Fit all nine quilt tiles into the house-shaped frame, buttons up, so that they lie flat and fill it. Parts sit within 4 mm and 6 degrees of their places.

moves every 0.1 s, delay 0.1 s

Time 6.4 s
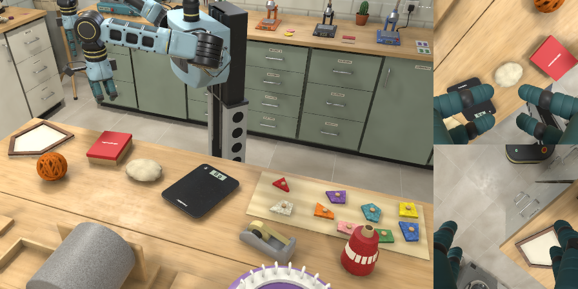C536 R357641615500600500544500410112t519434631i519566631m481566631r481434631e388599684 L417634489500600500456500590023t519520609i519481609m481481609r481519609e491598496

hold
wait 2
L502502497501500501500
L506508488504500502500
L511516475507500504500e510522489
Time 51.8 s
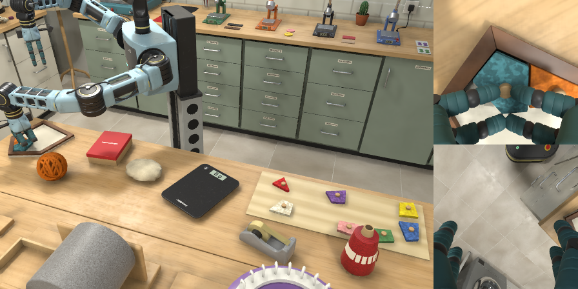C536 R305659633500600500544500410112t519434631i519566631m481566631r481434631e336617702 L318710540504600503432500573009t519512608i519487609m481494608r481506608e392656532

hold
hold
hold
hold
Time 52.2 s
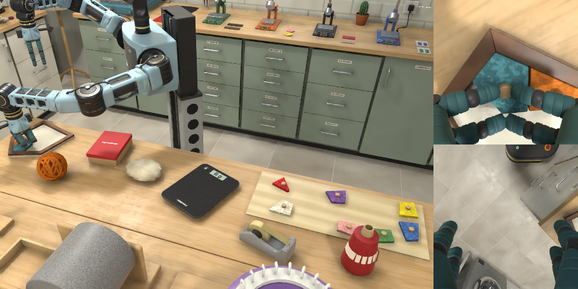C536 R305659633500600500544500410112t519434631i519566631m481566631r481434631e336617702 L318710540504600503432500573009t519512609i519487609m481494608r481506608e392656532

Lt500499500i500502499m500501500r500499500
L502498500t500500499i500500501m500500501r500499500
Lt500502500i500498500m500498500r500502500
L501496500t500504500i500496500m500496500r500504500
L502490500t500508500i500492499m500489500r500512500
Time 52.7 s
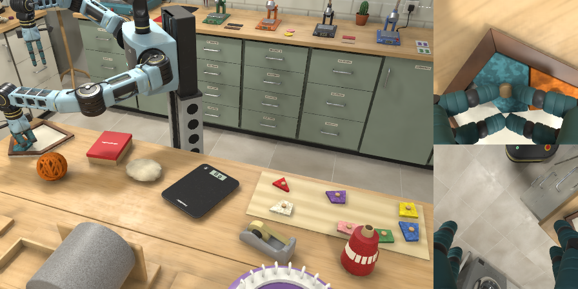C536 R305659633500600500544500410112t519434631i519566631m481566631r481434631e336617702 L318710540504600503432500573013t519514609i519485609m481492608r481508608e392656532

L504482500i500494500
L514474500500498500500t500503500i500497500m500492500
L527469500500495500500m500495500
L548472496500491500500
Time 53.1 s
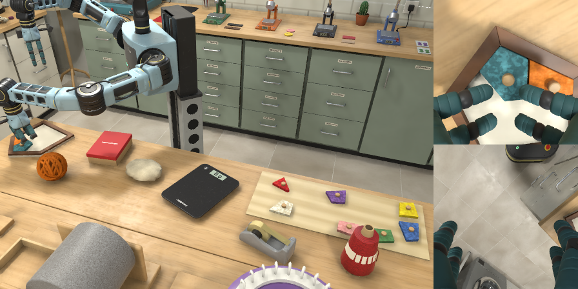C536 R305659633500600500544500410112t519434631i519566631m481566631r481434631e336617702 L321703540503600503431500572024t519520609i519480609m481482608r481518608e395653528

L566479493501487500500
L579487488501484499500
L585492485501483499500
L585495481501483498500
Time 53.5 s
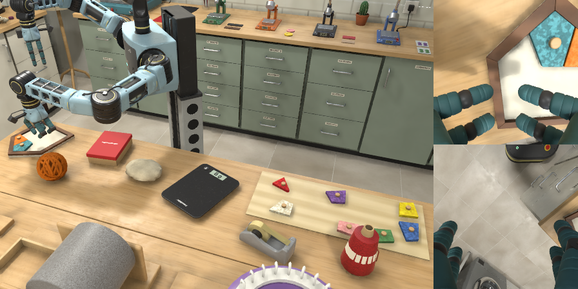C536 R306659633500600500544500410112t519434631i519566631m481566631r481434631e336617702 L344697537501600503420499560024t519520609i519480609m481480609r481519608e416653513

L585498479501482498500
L583498476501482498500
L583499474501482498500
L582499472501483498500
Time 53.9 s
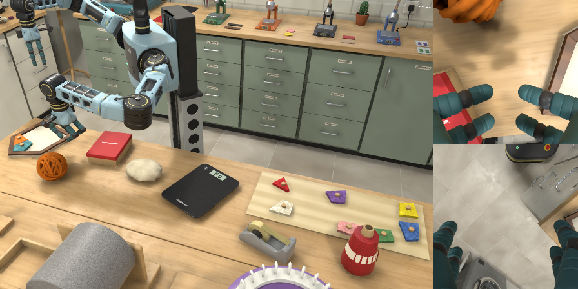C536 R306659633500600500544500410112t519434631i519566631m481566631r481434631e336617702 L371696529500600504409498542024t519520609i519480609m481480609r481519608e444652506

L581500471501483498500
L580500470501483498500
L580500469501482498500
L580499469501482498500e577482540
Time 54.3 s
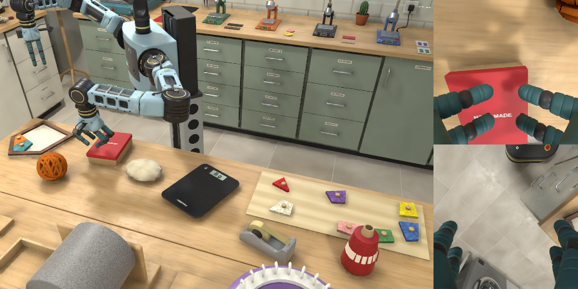C536 R306659633500600500544500410112t519434631i519566631m481566631r481434631e336617702 L397696519500600505403498524024t519520609i519480609m481480609r481519608e474646512

L580499468500482498500e570485547
L579499468500483499500e562487552
L579500468500483499500e555489555
L580500468500483499500e543491553
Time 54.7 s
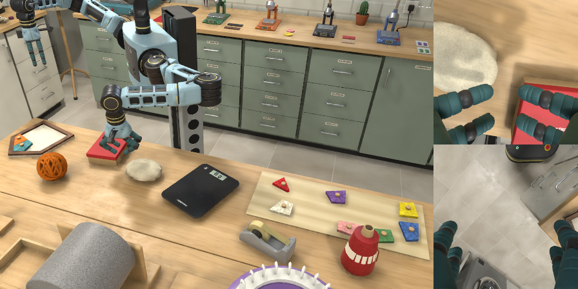C536 R306659633500600500544500410112t519434631i519566631m481566631r481434631e336617702 L423696508499600505400499504024t519520609i519480609m481480609r481519608e496642529

L580500467500482499500e535494550
L580500467500482499500e527496545
L580500467500482499500e520497538
L580501467500482499500e515497532
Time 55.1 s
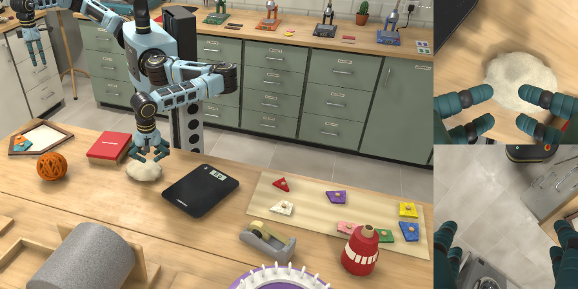C536 R306659633500600500544500410112t519434631i519566631m481566631r481434631e336617702 L449696496498600506401499483024t519520609i519480609m481480609r481519608e507640545

L581502467499483499500e510498524
L581503467499483499500e506498516
L580503467499483498500e503502507
L576504469499483498500
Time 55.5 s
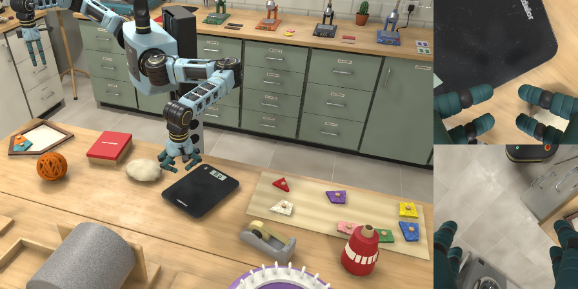C536 R306659633500600500544500410112t519434631i519566631m481566631r481434631e336617702 L475697485497600506407499464024t519520609i519480609m481480609r481519608e510640551

L570504472499484498500
L560504477499487499500
L549504481499490499500
L535503487499493499500
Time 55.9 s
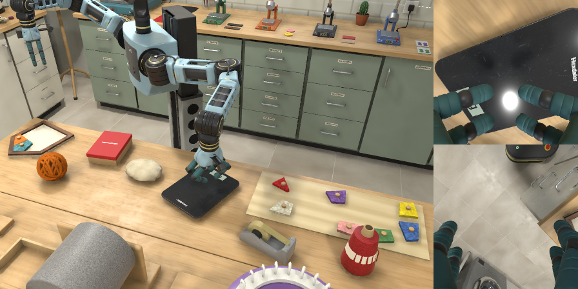C536 R306659632500600500544500410112t519434631i519566631m481566631r481434631e336617702 L496699476496600505413499450024t519520609i519480609m481480609r481519608e509641549

L523502492499495498500
L513500496
hold
hold
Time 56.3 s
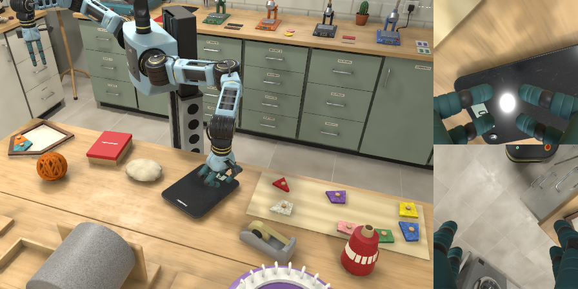C536 R306659632500600500544500410112t519434631i519566631m481566631r481434631e336617702 L502700474497600505416500446024t519520609i519480609m481480609r481519608e508641548

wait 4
L500499502
hold
hold
L500499501
hold
hold
B498502500
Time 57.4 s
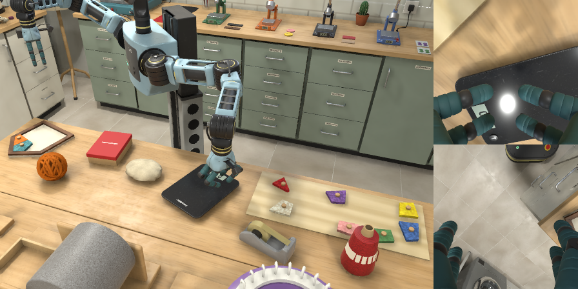C536 R306659632500600500544500410112t519434631i519566631m481566631r481434631e336617702 L502699474497600504416500446024t519520609i519480609m481480609r481519608e508641548

B493507500
B485516500
L503501500500500501500 B476524501
B469532501
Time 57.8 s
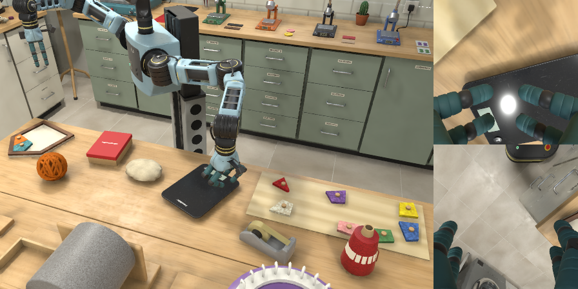C536 R313660630501600500544500410112t519434631i519566631m481566631r481434631e344617699 L509699472498600504416500446024t519520609i519480609m481480609r481519608e516641545

B463538501
B459543501
L500500500 B455546501
B453548501
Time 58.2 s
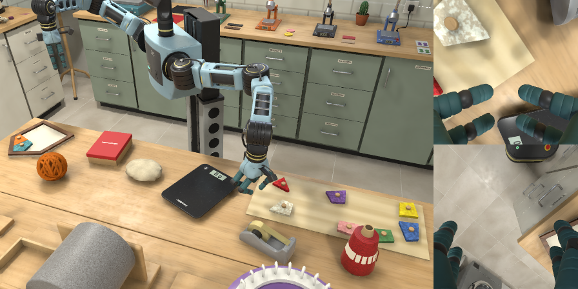C536 R337659621500600500545500410112t519434631i519566631m481566631r481434631e366617690 L533699463497600504416500446024t519520609i519480609m481480609r481519608e540641537

B453548501
B454547501
B456545501
B460541501
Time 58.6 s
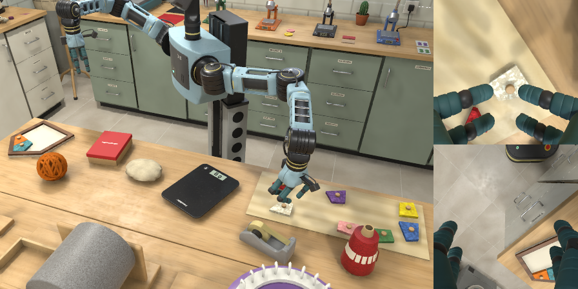C536 R363659611500600500545500411112t519434631i519566631m481566631r481434631e393617681 L560700454497600504416500446024t519520609i519480609m481480609r481519608e566641528

B466535501
B473528501
B480521500
B488513500
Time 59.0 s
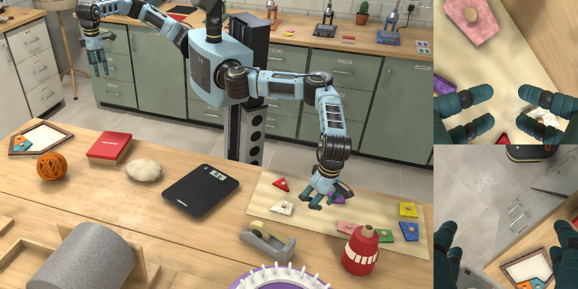C536 R380659606500600500545500411112t519434631i519566631m481566631r481434631e409617675 L578700449496600504416499445024t519520609i519480609m481480609r481519608e583641523

hold
hold
hold
hold
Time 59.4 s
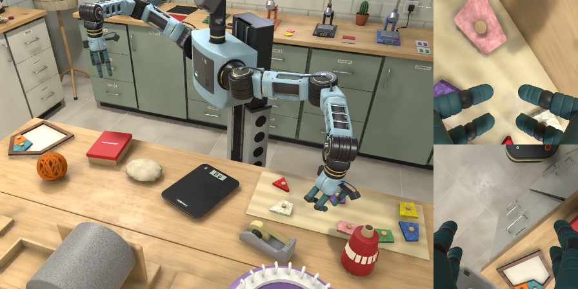C536 R381659605500600500545500411112t519434631i519566631m481566631r481434631e411617675 L578699448497600504416500446024t519520609i519480609m481480609r481519608e585641522

hold
hold
hold
hold
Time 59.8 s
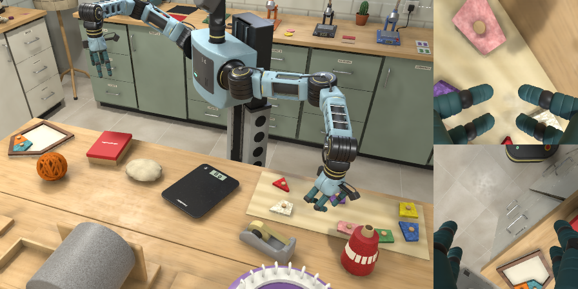C536 R381659605500600500545500411112t519434631i519566631m481566631r481434631e411617674 L579700448497600504416500446024t519520609i519480609m481480609r481519608e584641522

L505498499
L513498494
L525498488
L534500484500501500500
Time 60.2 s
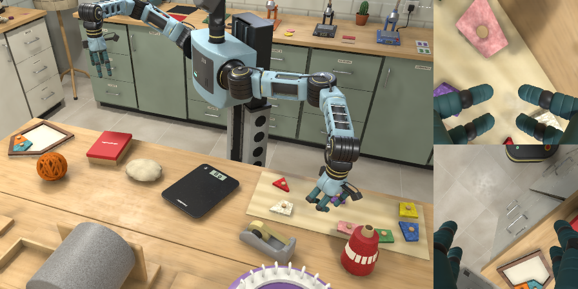C536 R381659605500600500545500411112t519434631i519566631m481566631r481434631e411617674 L582699446497600505416500445024t519520609i519480609m481480609r481519608e584641520

L535505483
L531510486
L520512491
L511511496
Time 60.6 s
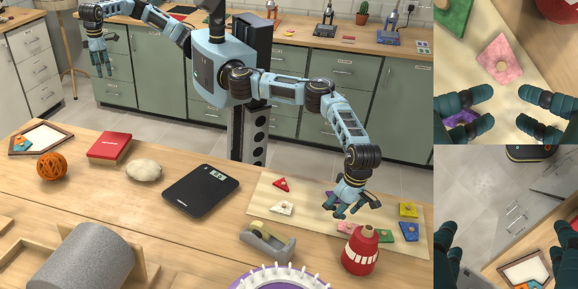C536 R381659605500600500545500411112t519434631i519566631m481566631r481434631e411617674 L592702441496600505416499446024t519520609i519480609m481480609r481519608e580643513

L504507499499500498500
hold
hold
hold
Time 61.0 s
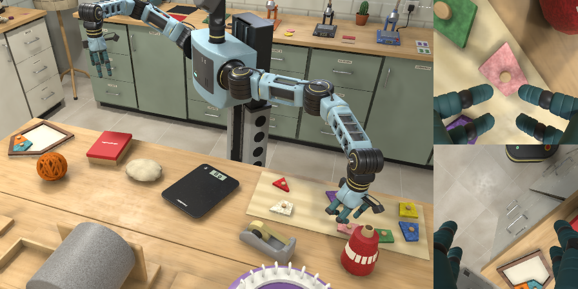C536 R381659605500600500545500411112t519434631i519566631m481566631r481434631e411617674 L593704440497600504416500446024t519520609i519480609m481480609r481519608e580643513

L502506501
L502512501
L502516501
L501517501
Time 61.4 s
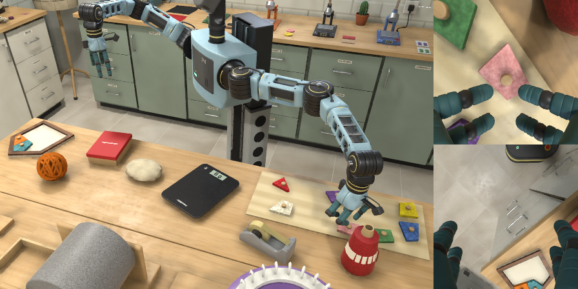C536 R381659605500600500545500411112t519434631i519566631m481566631r481434631e411617674 L593707440498600505416501446024t519520609i519480609m481480609r481519608e580644512

L500514502
L500511502
L500506501
hold
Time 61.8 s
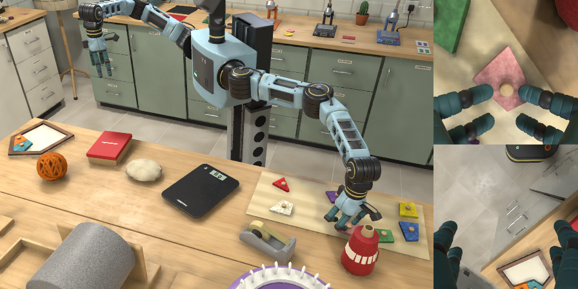C536 R381659605500600500545500411112t519434631i519566631m481566631r481434631e411617674 L593711440498600504416500446023t519519608i519480609m481480609r481519608e580646512

Lr500501501
hold
Lt500500501i500500501
hold
Lt500496501i500504501m500505501r500495500
hold
Lt500496501i500504501r500495500
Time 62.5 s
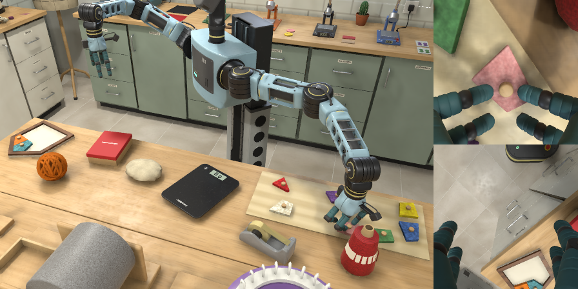C536 R381659605500600500545500411112t519434631i519566631m481566631r481434631e411617674 L593711440498600504416500446019t519517609i519482609m481482609r481518609e580646512

Lt500496501i500504501m500505500r500495500
Lt500496501i500504501m500505500r500495500
Lt500495501i500505501m500505500r500495500
Lt500501500i500499500m500505500r500495500
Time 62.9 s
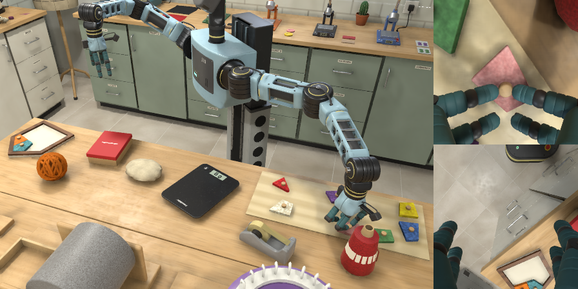C536 R381659605500600500545500411112t519434631i519566631m481566631r481434631e411617674 L593711440498600504416500446010t519513609i519486609m481488609r481512609e580646512

Li500499500m500505500r500495500
Lm500505500r500495500
Lt500499500i500501500m500501499r500499499
Lt500497499i500503499m500502497r500498497
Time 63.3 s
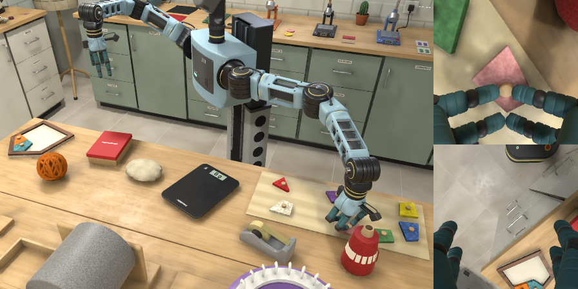C536 R381659605500600500545500411112t519434631i519566631m481566631r481434631e411617674 L593711440498600504416500446010t518513608i519486608m481493609r481507609e580646512

Li500504499m500502497r500498497
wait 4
L501497501
L501489502e501499502
L500477503e502494504
L499464505e503490507
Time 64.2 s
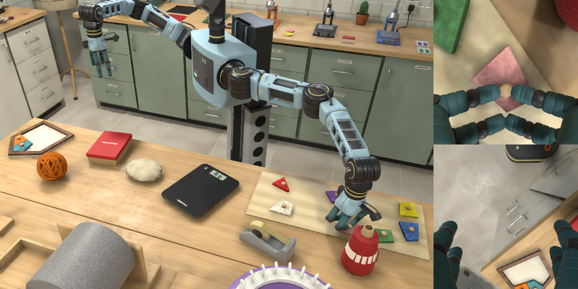C536 R381659605500600500545500411112t519434631i519566631m481566631r481434631e411617674 L593710440498600504416500446009t519512608i519487609m481493608r481506608e580645513

L493458511
L486459519500501501500
L470466526
L450477532500502501500
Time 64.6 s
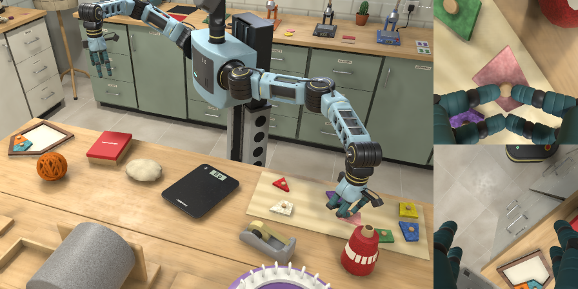C536 R381659605500600500545500411112t519434631i519566631m481566631r481434631e411617674 L591697444498600504415500447009t519512608i519487609m481493608r481506608e583640519

L432486533501503500500e510491528
L421494533501503501500e507496520
L416497532501503501500e503497510
L415499532501503501500e501499503
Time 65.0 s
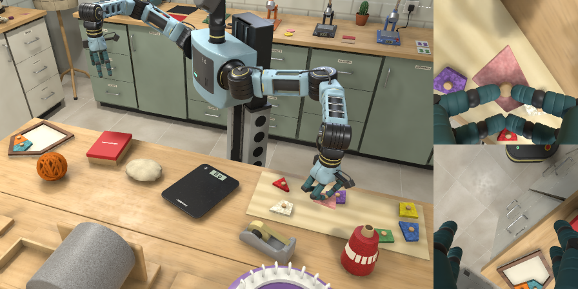C536 R381659605500600500545500411112t519434631i519566631m481566631r481434631e411617674 L569692454499600503414501449009t519512608i519487609m481493608r481506608e586637527

L415500533e498498495
L416500535501503502500e496499489
L416500536e493501481
L416500537501503502500i500504497m500502499r500498499
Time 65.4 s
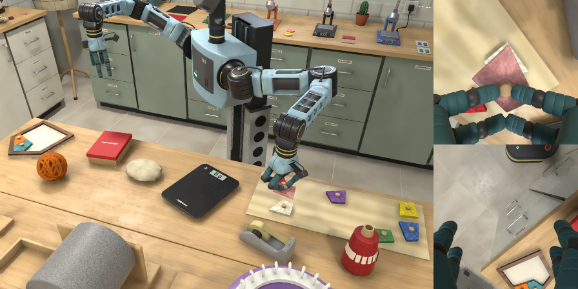C536 R381659605500600500545500411112t519434631i519566631m481566631r481434631e411617674 L541692464499600503412501452009t519512608i519487609m481493608r481506608e585636524

L417500537501503501500
L417500537501503501500
L417500538501503501500e469506449
L417500538501503502500e460512444
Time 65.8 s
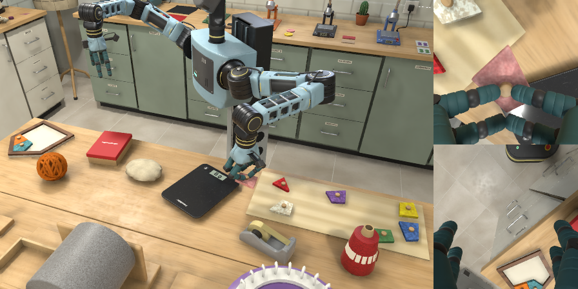C536 R381659605500600500545500411112t519434631i519566631m481566631r481434631e411617674 L513692476499600504411501454009t519512608i519487608m481493608r481506608e578637511

L417500538501503502500
L417500538
L417500538501503501500
L417500539
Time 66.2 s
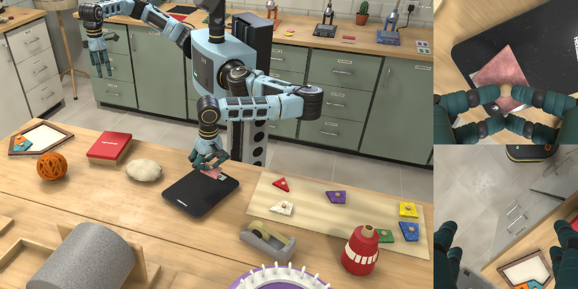C536 R381659605500600500545500411112t519434631i519566631m481566631r481434631e411617674 L485692487499600504410501457009t519512608i519487608m481493608r481506608e559643491

L417500539501503502500
L417499539500503502500
L420499538
L424499537500502501500e412518496
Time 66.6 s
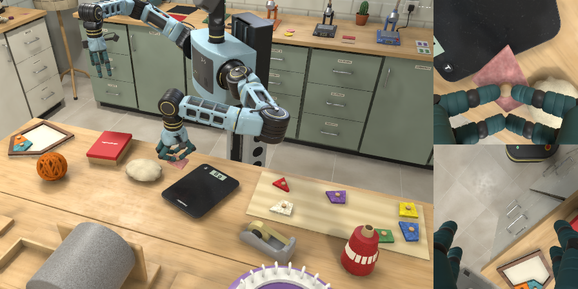C536 R381659605500600500545500411112t519434631i519566631m481566631r481434631e411617675 L458693499499600505408501460009t519512608i519487608m481493608r481506608e528653480

L434500533500502501500
L445499528
L459499521499502502500
L472499514
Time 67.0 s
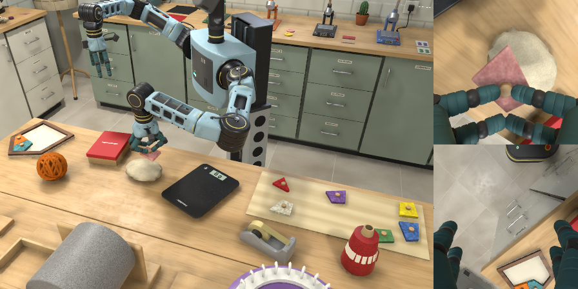C536 R381659605500600500545500411112t519434631i519566631m481566631r481434631e411617675 L436693509500600505407502462009t519512608i519487608m481493608r481506608e505656482

L484500508
L493500505
hold
L500499501
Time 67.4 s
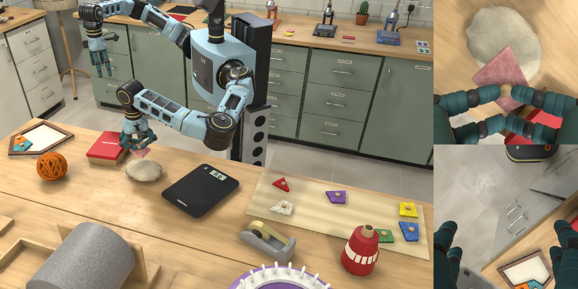C536 R381659605500600500545500411112t519434631i519566631m481566631r481434631e411617675 L431693512498600504407500463009t519512608i519487608m481493608r481506608e501656483

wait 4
L501500500
hold
hold
B502498500
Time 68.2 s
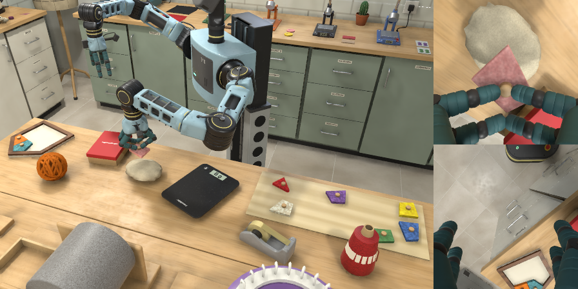C536 R381659605500600500545500411112t519434631i519566631m481566631r481434631e411617675 L431693512498600504407500463009t519512608i519487608m481493608r481506608e501656483

B507492500
B515484500
B524476499
L497500502500500499500 B531468499
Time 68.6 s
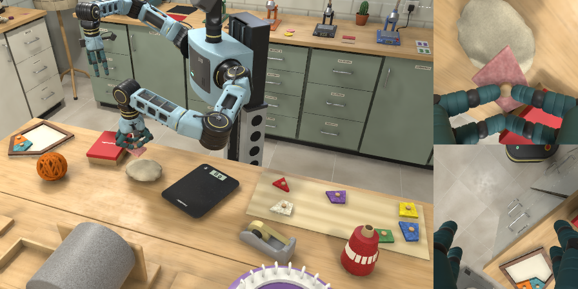C536 R374659608500600500545500411112t519434631i519566631m481566631r481434631e403617677 L423693514498600505407500463009t519512608i519487608m481493608r481506608e493656486

B537462499
B541457499
B544454499
B546452499
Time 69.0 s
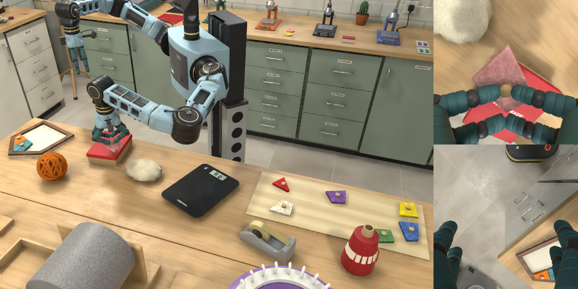C536 R350659616500600500545500411112t519434631i519566631m481566631r481434631e380617686 L399693523498600505407500463009t519512608i519487608m481493608r481506608e470656494

B546451499
B545452499
B542456499
B538461499
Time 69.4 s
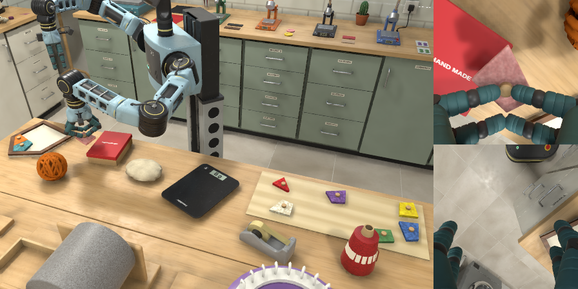C536 R323660627500600500544500410112t519434631i519566631m481566631r481434631e354617696 L373693533499600505407501464009t519512608i519487608m481493608r481506608e443656504

B532467499
B526473500
B518481500
B510490500
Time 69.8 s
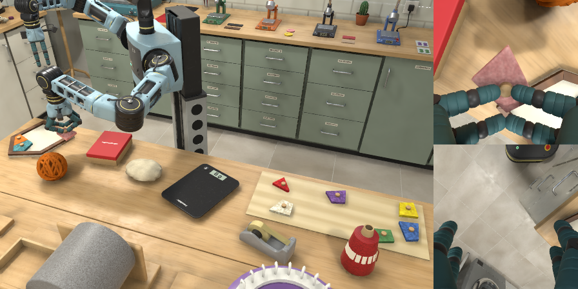C536 R308660632501600500544500410112t519434631i519566631m481566631r481434631e339617701 L357693539499600505407501464009t519512608i519487608m481493608r481506608e428656509

hold
hold
hold
hold
